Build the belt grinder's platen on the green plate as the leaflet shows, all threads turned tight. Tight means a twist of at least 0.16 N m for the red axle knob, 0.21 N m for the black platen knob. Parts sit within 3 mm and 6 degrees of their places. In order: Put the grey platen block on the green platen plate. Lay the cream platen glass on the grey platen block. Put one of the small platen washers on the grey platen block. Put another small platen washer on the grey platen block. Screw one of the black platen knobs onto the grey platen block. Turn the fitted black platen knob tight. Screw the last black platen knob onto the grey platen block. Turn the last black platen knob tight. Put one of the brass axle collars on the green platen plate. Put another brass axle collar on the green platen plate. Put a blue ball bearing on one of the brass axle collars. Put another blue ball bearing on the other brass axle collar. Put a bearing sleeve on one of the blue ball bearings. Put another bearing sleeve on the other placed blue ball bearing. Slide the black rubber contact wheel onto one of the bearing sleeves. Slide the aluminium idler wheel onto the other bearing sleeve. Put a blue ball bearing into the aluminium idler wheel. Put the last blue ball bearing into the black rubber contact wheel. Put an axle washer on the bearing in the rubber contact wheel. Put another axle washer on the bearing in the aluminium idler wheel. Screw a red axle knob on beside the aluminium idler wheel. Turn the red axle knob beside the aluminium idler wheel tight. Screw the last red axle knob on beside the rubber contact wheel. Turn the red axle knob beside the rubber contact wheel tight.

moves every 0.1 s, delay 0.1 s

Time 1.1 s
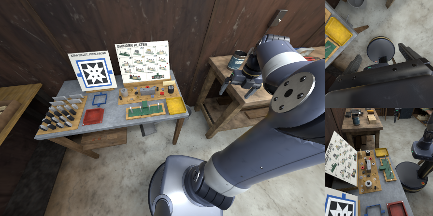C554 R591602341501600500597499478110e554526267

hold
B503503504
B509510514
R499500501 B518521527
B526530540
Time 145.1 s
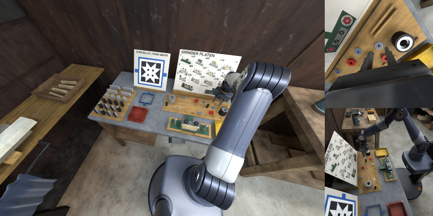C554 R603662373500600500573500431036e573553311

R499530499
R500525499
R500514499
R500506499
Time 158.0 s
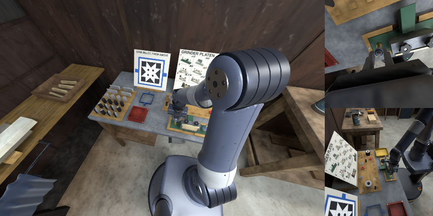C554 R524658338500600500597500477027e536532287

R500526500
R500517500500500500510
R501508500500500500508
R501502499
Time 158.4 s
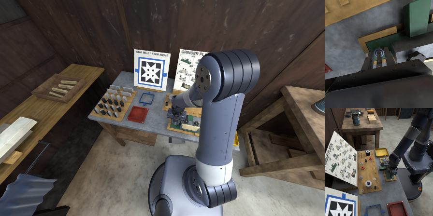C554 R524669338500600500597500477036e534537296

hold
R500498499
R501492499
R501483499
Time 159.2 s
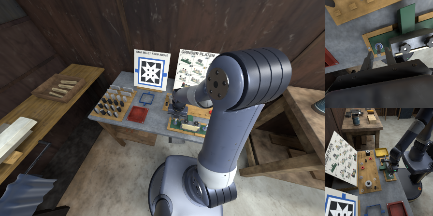C554 R524654338500600500597500477035e536532286

R495480514
R492492525
R489503536
R487508542
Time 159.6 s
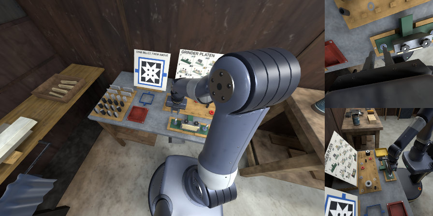C554 R522647346501600500597499477027e537531284

R486512546
R486514545
R486517545
R486517543
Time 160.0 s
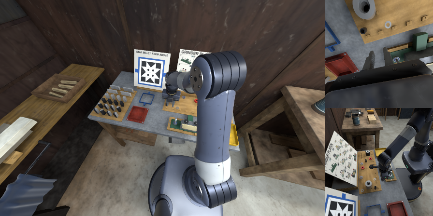C554 R515653366501600500597499477027e532540300

R489513533
R493509523
R496504513
R499501505
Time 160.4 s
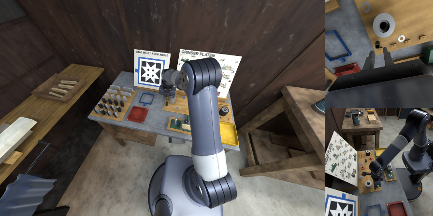C554 R511659380501600500597499477027e528551313

hold
hold
hold
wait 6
R501504499
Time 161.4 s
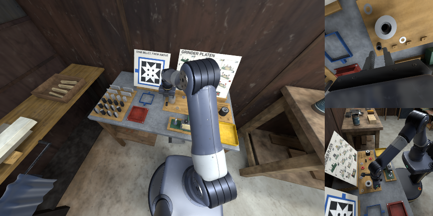C554 R511659381501600500597499477027e528551313

R502511499
R501518499
R501521499
R501516499
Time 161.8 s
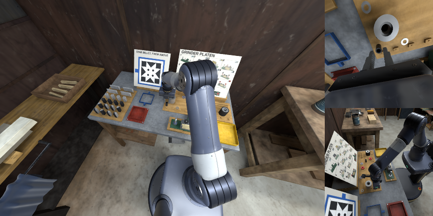C554 R511666381501600500597499477027e527555316

R501511499
hold
R501502499
R501500499500500500486
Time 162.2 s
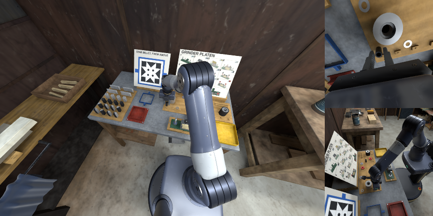C554 R511669381501600500597499477027e527556317

hold
hold
hold
R500498499
R500490499500500500494
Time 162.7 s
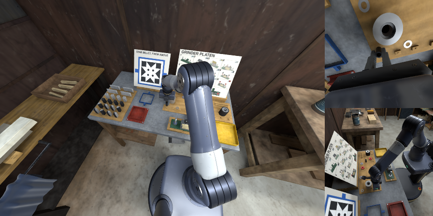C554 R511669381501600500597499477018e527556317

R501481498
R504473491
R507470481
R510471469
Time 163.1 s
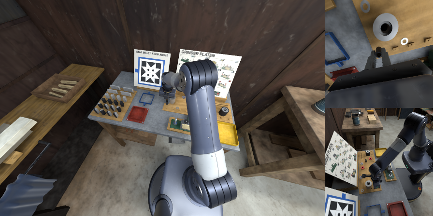C554 R512661378501600500597499477018e529549311

R513475459
R515476453
R516477451
R517478451
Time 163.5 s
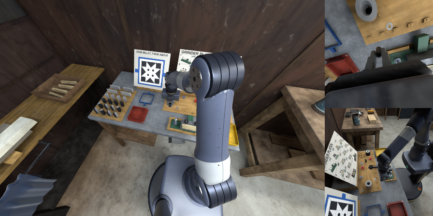C554 R517650360501600501597500477018e534536294

R517479451
R513484459
R510489468
R507494481
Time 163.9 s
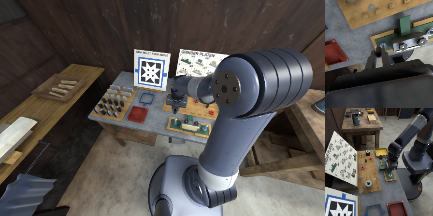C554 R523642341501600501597500477018e539528277

R504497491
hold
hold
hold
hold
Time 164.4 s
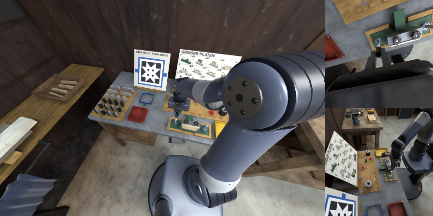C554 R524641338501600500597499477018e539527275

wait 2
R500505499
R500511500
R500514500
R501515499
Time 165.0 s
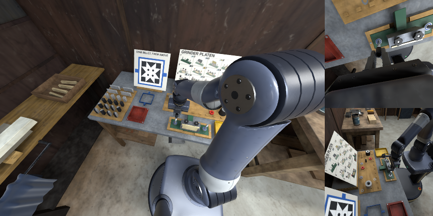C554 R524645338501600500597499477018e538528278

R501513499
R501508500
R500503500
hold
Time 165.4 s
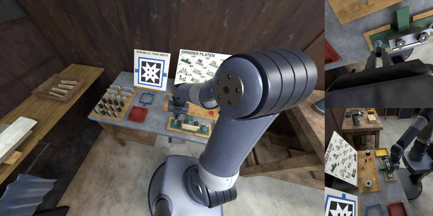C554 R524649338501600500597499477018e538529280

hold
hold
R501507499
R501515499
R501524500
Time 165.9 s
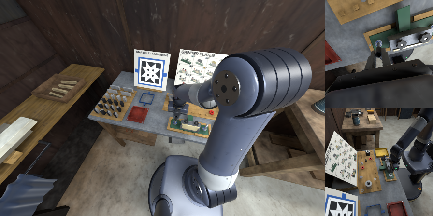C554 R524651338501600500597499477018e537530282

R501528500
R501524499
R501515499501500500510
R500506499501500500508
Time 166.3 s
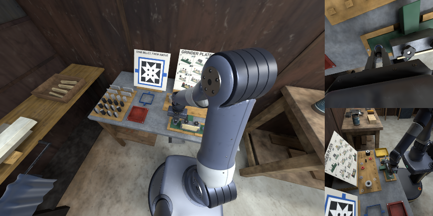C554 R524663338501600500597499477023e535534291

hold
hold
R501498499
R501492500
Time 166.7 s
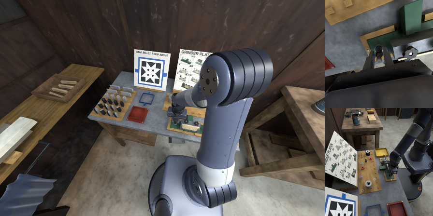C554 R524663338501600501597499477026e535534291

R501484500
R501473499
R502466500
R508469504
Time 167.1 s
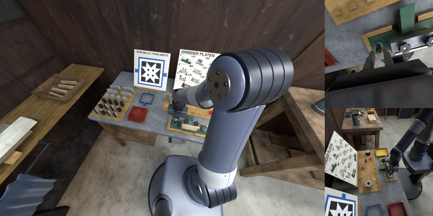C554 R524652338501600501597499477026e537530283

R516479508
R527492514
R534503519
R540507522
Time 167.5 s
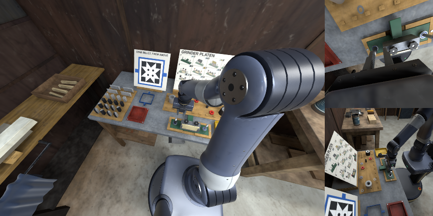C554 R533647343501600501597499477026e540529281

R544508524500500500500
R544508524
R544508525
R544509525
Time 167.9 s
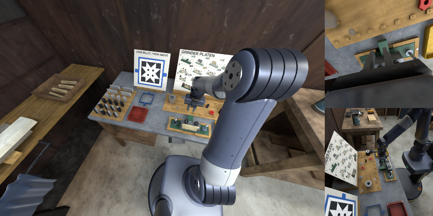C554 R552651353500600500597500477026e547533290

R543509524
R545509524
R545508524
R544508524
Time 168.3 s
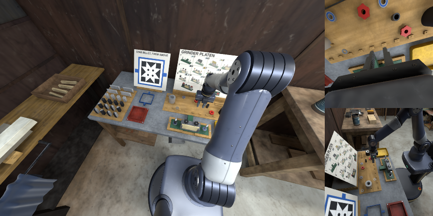C554 R574655365500600500597500477026e558542303

R542508524
R533507518
R524505513
R514502507
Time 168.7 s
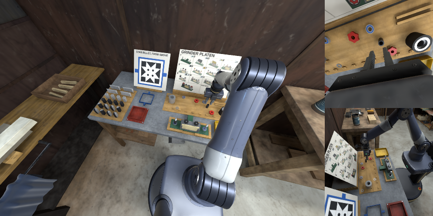C554 R589659374500600500597500477026e566549310

R506500503
hold
hold
R500499499
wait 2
R500505499
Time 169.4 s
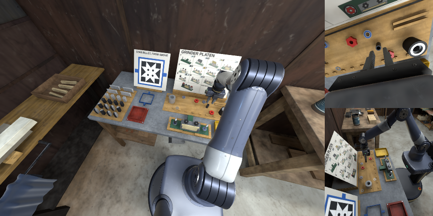C554 R591659375501600500597499477026e567550310

R500511500
R500518500
R500521500
R500517499
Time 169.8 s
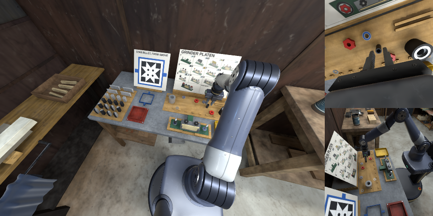C554 R591665375501600500597499477026e567552312

R500510499
R500505499
hold
hold
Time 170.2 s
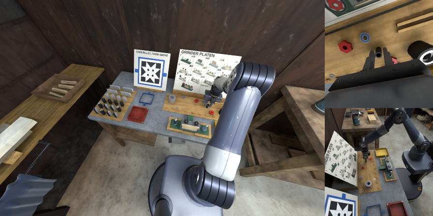C554 R591669375501600500597499477026e568555315

R500499499500500500487
hold
hold
hold
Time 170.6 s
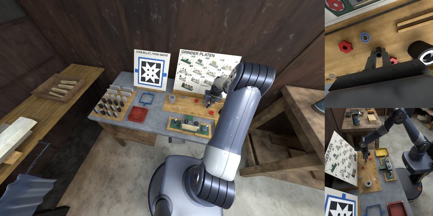C554 R591669375501600500597499477018e568555315

R500498499
R499493498500500500494
R498486495
R496480487
R492477477
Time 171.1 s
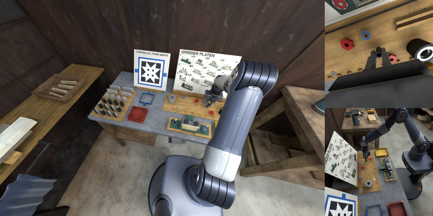C554 R590666373501600500597499477018e568553313

R489477467
R486478459
R485478456
R485479457
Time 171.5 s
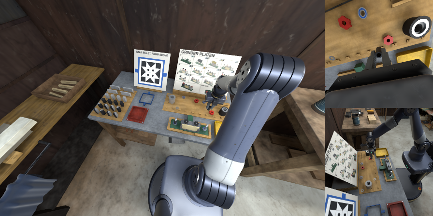C554 R584654356501600501597499477018e562539297

R485479457
R484478456
R485480457
R485482458
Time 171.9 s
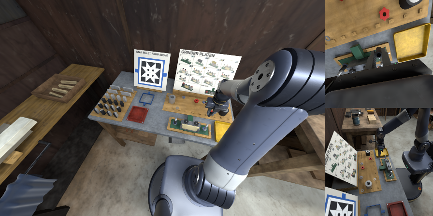C554 R578646340501600501597499477018e557531284

R488486465
R492491476
R496495487
R498497494
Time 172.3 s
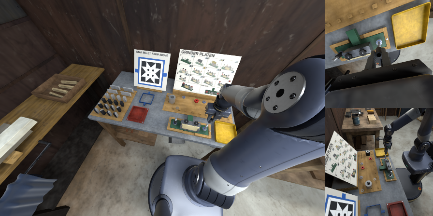C554 R573641327501600500597499477018e552526269

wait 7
R500500500
hold
hold
R501505499
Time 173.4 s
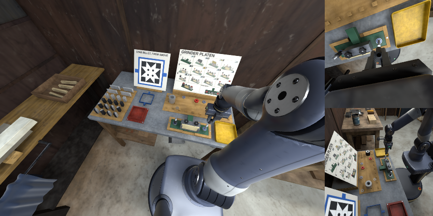C554 R573641326501600500597499477018e551525267

R501511499
R500514500
R500515500
R500513499
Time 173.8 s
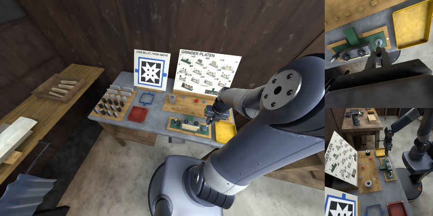C554 R573646326501600500597499477018e552526270

R501509499
R501503500
hold
hold
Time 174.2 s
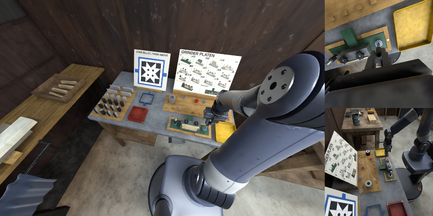C554 R573649326501600500597499477018e554527274

R500507499
R500515500
R500524500
R500529499
R500524499
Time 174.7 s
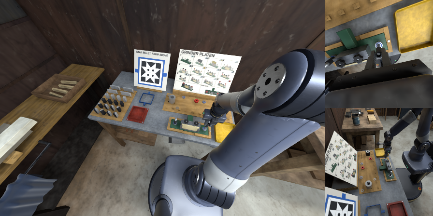C554 R573657326501600500597499477018e556530282

R500515500501500500510
R500506500501500500508
hold
hold
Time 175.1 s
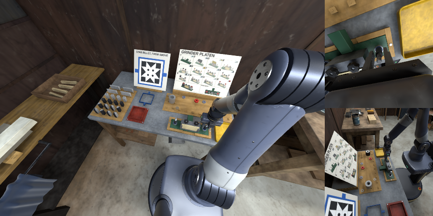C554 R573663326501600501597500477026e558532285

R500498499
R500492499
R500484499
R501472500
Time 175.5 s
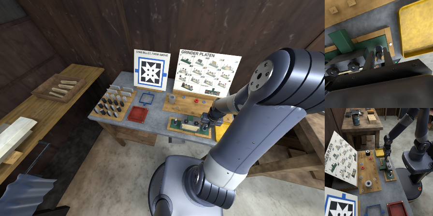C554 R573662326501600501597500477026e557531284

R502465501500501500536
R508470505
R515481511499502501500
R525492520499504501500
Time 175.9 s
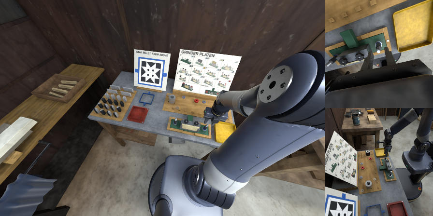C554 R574649327501600501597499476038e554527274

R532502526500506500500
R537507530500507500500
R540508531500507500500
R540509531500507499500
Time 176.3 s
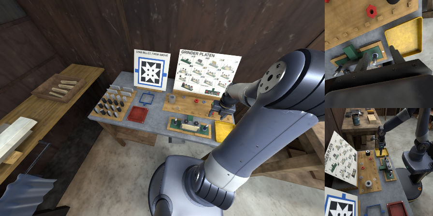C554 R590649340500600500594500467062e564533286

R540510532501507499500
R539510532501506500500
R538510530501506500500
R532509525500506499500
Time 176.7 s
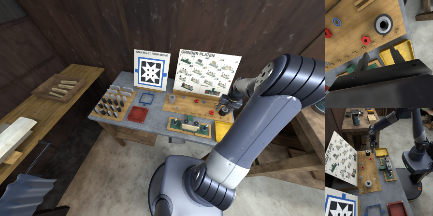C554 R608653354500600500590501457062e575543298

R522505517500504499500
R512502509
R505501503501501500500
R501500501
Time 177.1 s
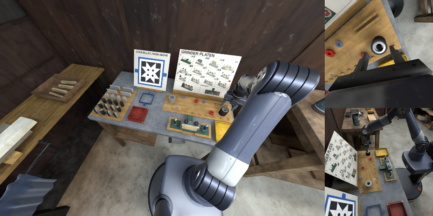C554 R616656360500600500588500453062e578548302

hold
hold
R500499499
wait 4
R499499499
hold
hold
